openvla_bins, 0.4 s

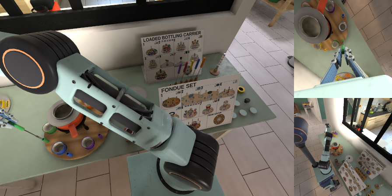R -526 92 521, 0 57 82, -16 81 -56, 12. Base. Camera 750, 0 -56 -83

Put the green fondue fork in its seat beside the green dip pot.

128 133 136 130 127 129 0 128 128 128
